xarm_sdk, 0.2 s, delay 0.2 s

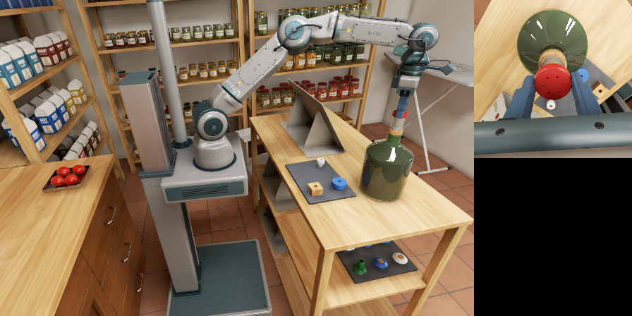R 683 -88 1124, 0 -1 -100, -65 -76 1, 42. Base. Camera 100 -857 1488, 4 85 -53, 99 -9 -6
arm.set_servo_cartesian([683.3, -88.3, 1124.3, 179.6, -0.4, -40.2])
arm.set_gripper_position(322)
base.move(0.0, 0.0, 0.0)

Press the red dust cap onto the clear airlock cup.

arm.set_servo_cartesian([683.5, -88.3, 1120.1, 179.5, 0.1, -40.2])
arm.set_gripper_position(539)
